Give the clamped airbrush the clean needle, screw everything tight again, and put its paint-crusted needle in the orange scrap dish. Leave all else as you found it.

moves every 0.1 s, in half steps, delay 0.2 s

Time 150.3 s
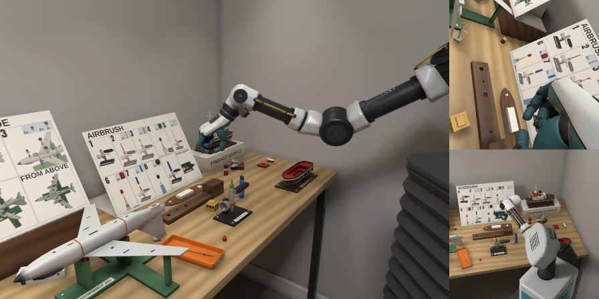C518 R485593514500600505402500482005t517532606i518561608m507544574r490540566l478539560e582558488

R499510522496510501500
hold
R502496498
hold
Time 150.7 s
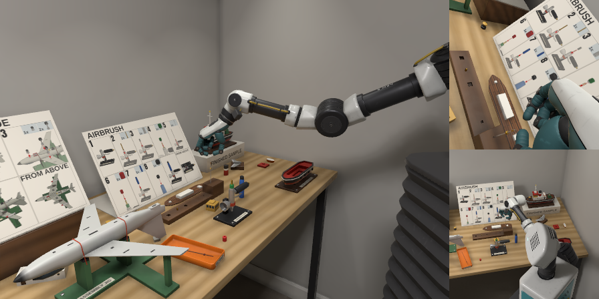C518 R484597521500600499400500493005t517532606i518561608m507544574r490540566l478539560e580554491

hold
hold
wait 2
R505494495
hold
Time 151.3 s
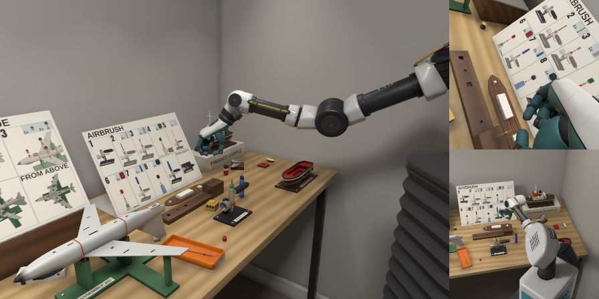C518 R484597521500600500400500492005t517532606i518561608m507544574r490540566l478539560e580554491

hold
hold
R500506502
R498514504
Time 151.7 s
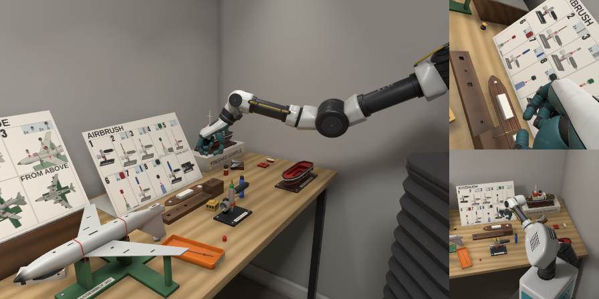C518 R484597521500600500400500492005t517532606i518561608m507544574r490540566l478539560e581555491

R498520504
R500522500
R502524498
R504524499
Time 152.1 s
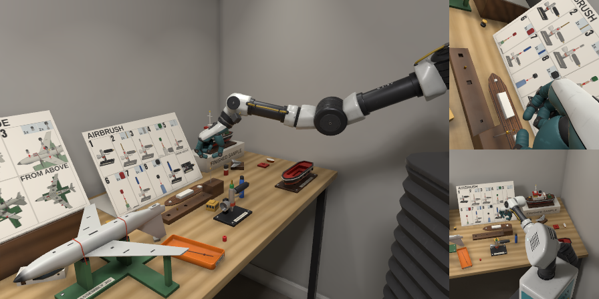C518 R483602522500600500400500492005t517532606i518561608m507544574r490540566l478539560e579553490

R504522499
R502522498
R502518496
R502514496
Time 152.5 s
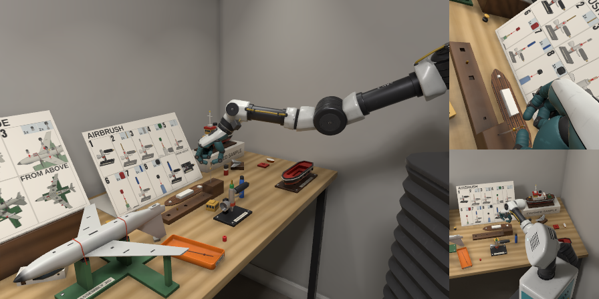C518 R483607522500600500400500492005t517532606i518561608m507544574r490540566l478539560e578552489

R504510497
R504504499
R504500499
hold
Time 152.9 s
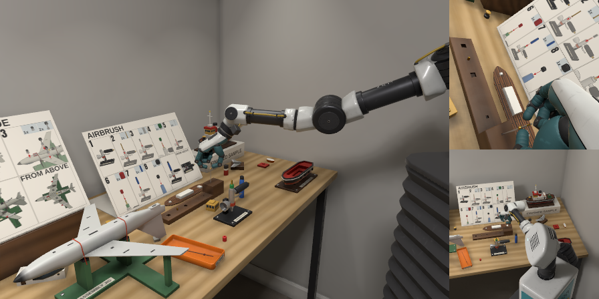C518 R483610522500600500400500492005t517532606i518561608m507544574r490540566l478539560e577551488

R504496497
hold
hold
Rt501505500i501495500
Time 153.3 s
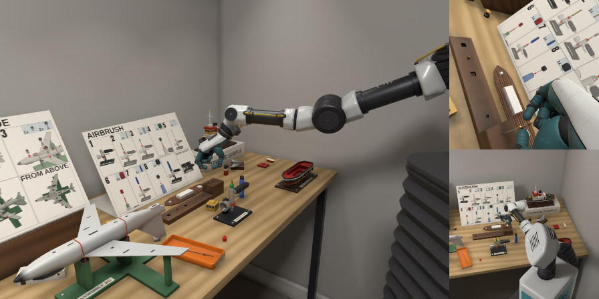C518 R483611522500600500400500492005t517532606i518561608m507544574r490540566l478539560e577551488

hold
Rt500504500i500495500
Rt500502500i500495500
Ri501495500
Rt500497500i500499500
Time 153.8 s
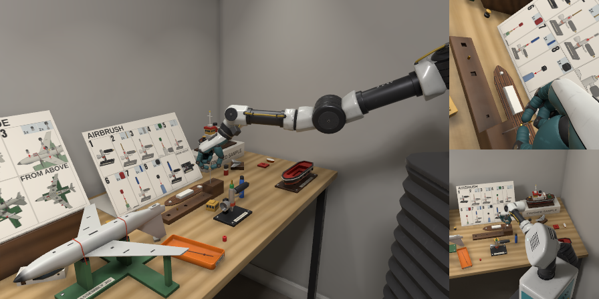C518 R483611522500600500400500492000t518537606i519556608m507544574r490540566l478539560e577551488

Rt500500499i500498498m500500499r500500499l501500499
Rm500500497r500500497l501500497
Rt500502499i500497499
Rm500500497r500500497
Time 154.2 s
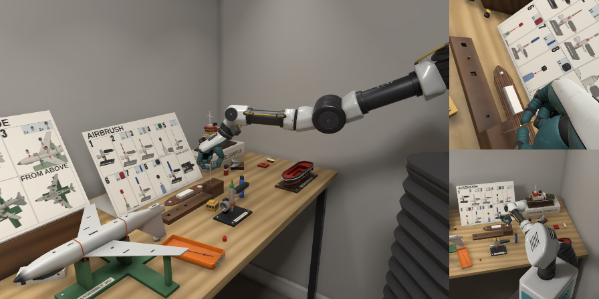C518 R483611522500600500400500492000t518536606i519554608m507544574r490540566l479539560e577551488

Rm500500497r500501498l500501498
Rt500502499r500501498
Ri500498499m500500498
hold
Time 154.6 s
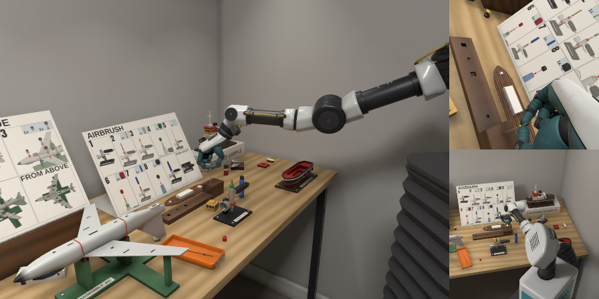C518 R483611522500600500400500492000t517536606i519552607m507544570r490540562l479539556e577551488

hold
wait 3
R506496497
hold
hold
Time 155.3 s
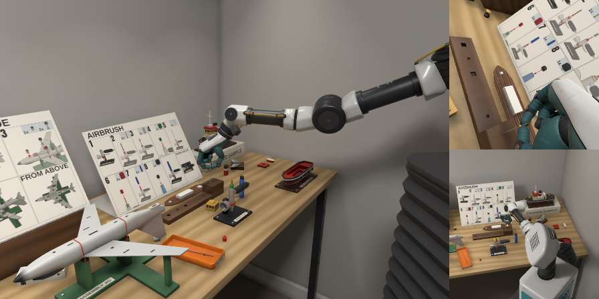C518 R483611522500600500400500492000t517537606i519552607m507544569r490541561l479540555e577551488

hold
R504494497
R504490497
R504486499
R504482499
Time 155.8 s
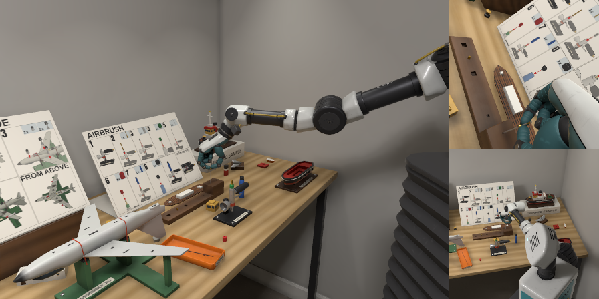C518 R484611522500600500400500492000t517537606i519552607m507544569r490541561l479540555e578552489

R502478498
R504476497
R502464496
R504454499
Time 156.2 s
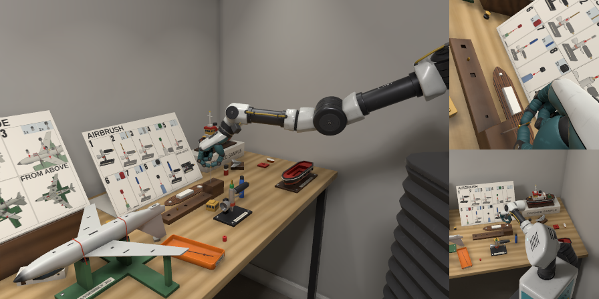C518 R484608522500600500400500492000t517537606i519552607m507544569r490541561l479540555e579553489

R504444499
R504442499
R504440497
R502440496
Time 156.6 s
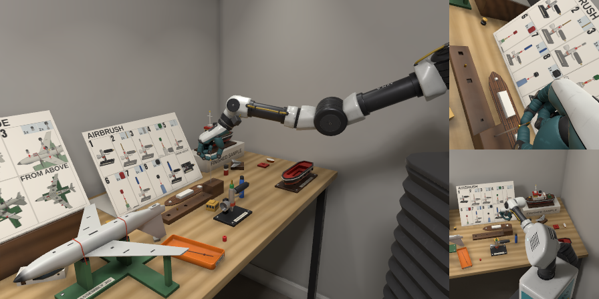C518 R484601522500600500400500492000t517537606i519552607m507544569r490541561l479540555e579553490

R502440496
R502440498
R502438498
R504442499
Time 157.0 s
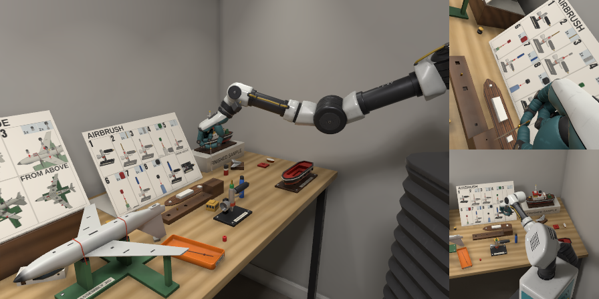C518 R484590522500600500400500492000t517537606i519552607m507544569r490541561l479540555e579552491

R504462497
hold
R502494498
R502496498
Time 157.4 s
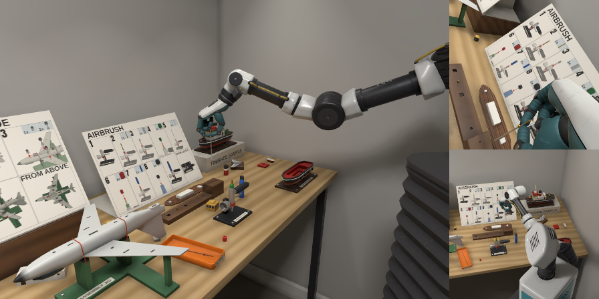C518 R484580522500600500400500492000t517537606i519552607m507544569r490541561l479540555e578549492

hold
hold
R525480465500486500500
R547462433500470500500t501502500
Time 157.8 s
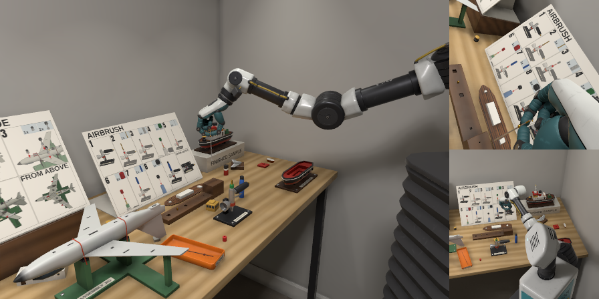C518 R484580522500600500400500492000t517537606i519552607m507544569r490541561l479540555e578549492

R559456417500462500500
R557458416500460500500
R551466410500460498500
R546476405498460498500i500497498
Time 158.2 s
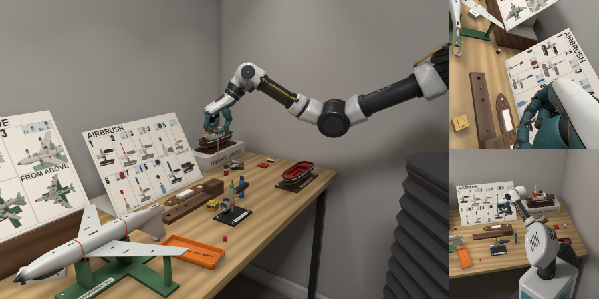C518 R493573508499600500404499470000t518537606i519552608m507544569r490541561l479540555e584557494

R539486400498460498500t500503499m500500499r500501499l500500499
R535492397498460500500i501497498r500501498
R523500414498468500500m500500498
R510508435498478498500l500500499
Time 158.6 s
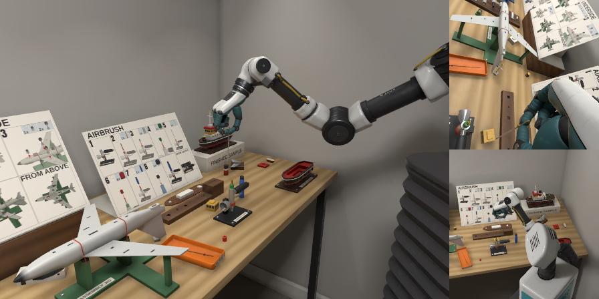C518 R501570489500600500416500446000t518537606i519552607m507544568r490542560l478540555e586562490

R498512464500488498500
R494510483t500502499
R495506495m499500501l501500500
R498502498r500500501l501500501
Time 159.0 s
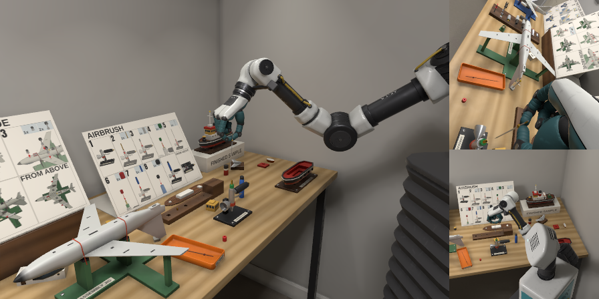C518 R501572480500600500422500437000t518537607i520552608m507544566r490542559l478540554e585564485

R500498498
hold
hold
hold
hold
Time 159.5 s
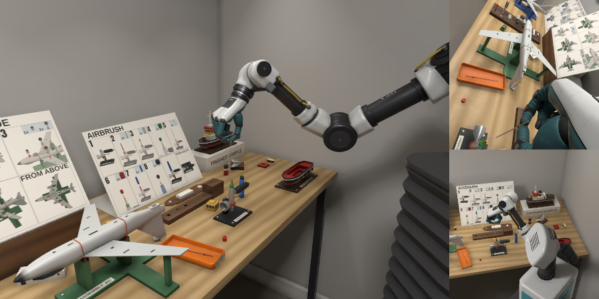C518 R500573480500600500422500437000t518537607i520552607m506544567r490542560l479540555e585564485

R500496498
hold
R500496498
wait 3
R508504499
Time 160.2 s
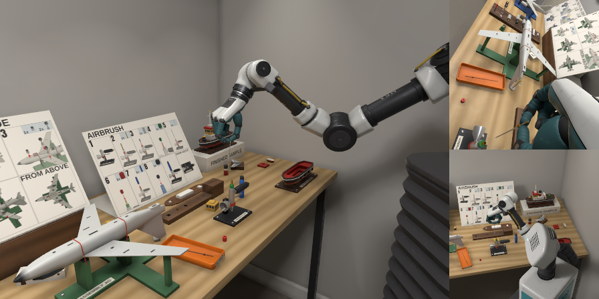C518 R500573480500600500422500437000t518537607i520552607m506544567r490542560l479540555e584564484

R516510498
R520514498
R518512498
hold
R506500497
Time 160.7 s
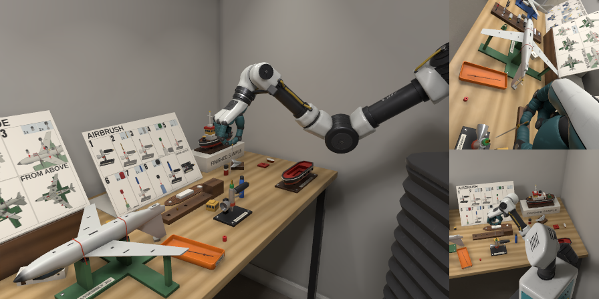C518 R502576481500600500422500438000t518537607i520551607m506544567r490542560l479540555e588567486

hold
R502498498
hold
R502498498
R502502498
R502508498
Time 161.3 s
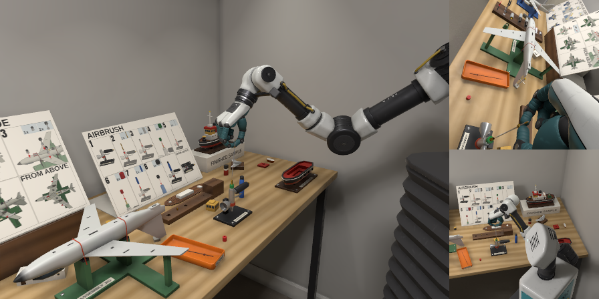C518 R503577480500600500422500438000t518537607i520551607m506544567r490542560l479540555e588567486

R502508498
R502508498
R502506498
R502504498
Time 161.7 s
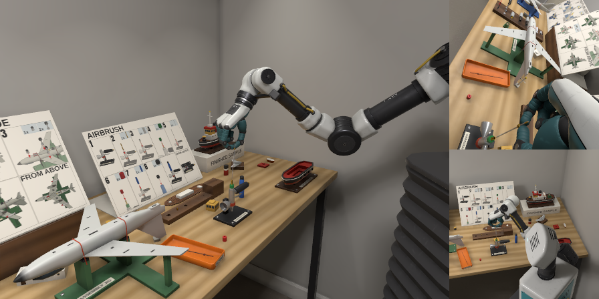C518 R503578481500600500422500438000t518537607i520551607m506544567r490542560l479540555e589568486

hold
Rt501503499i500498499
hold
hold
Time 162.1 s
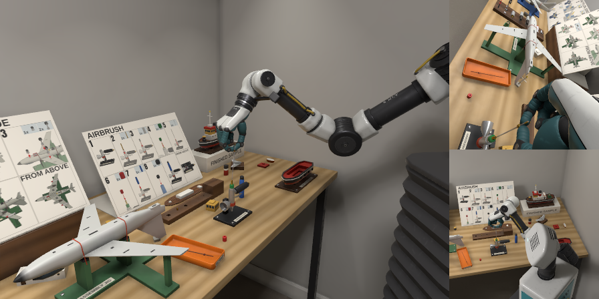C518 R503580481500600500422500438000t518537607i520551607m506544567r490542560l479540555e589568486

R498500500498500498500
R496506503497500496500
R494510503495500493500
R496512503497500492500
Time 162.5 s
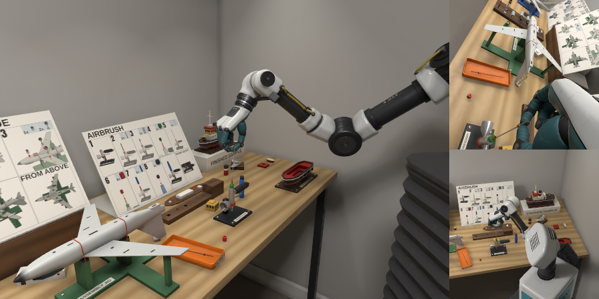C518 R503580481501600500422501438000t518537607i519552608m506544567r490542560l479540555e589568486

R496514501497500492500
R496516501497500494500
R498524500
R502534500
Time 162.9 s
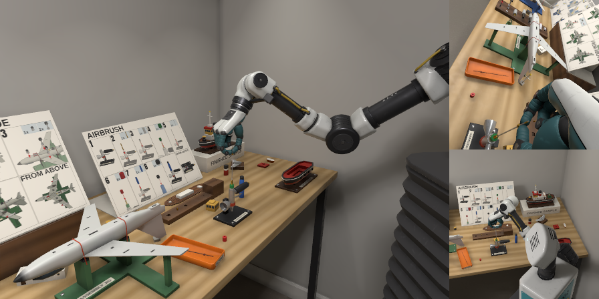C518 R501584482507600496422503437000t518537607i519552608m506544567r490542560l479540555e586566485

R504540499
R502540498
R502540498
R502542498
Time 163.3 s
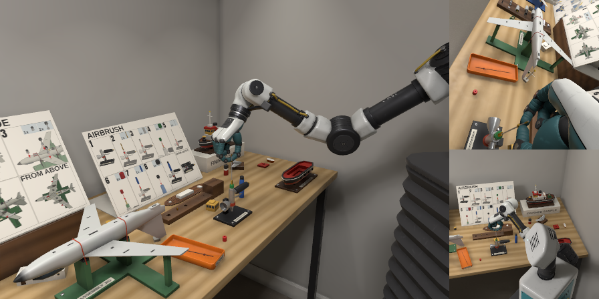C518 R501590482508600496422504437000t518537607i519552608m506544567r490542560l479540555e588567485

R502542498
R502538498
R502526498
R502516498
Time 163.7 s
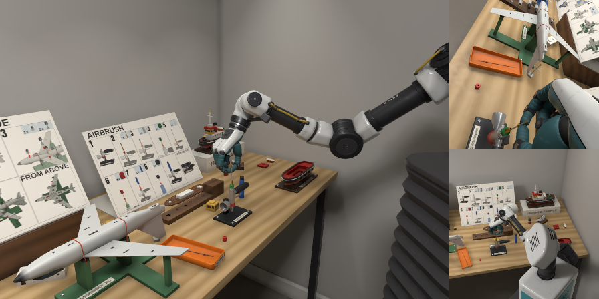C518 R501600482508600496422503437000t518537607i519552608m506544567r490542560l479540555e590570484

R502508498
R502506496
hold
R502498498
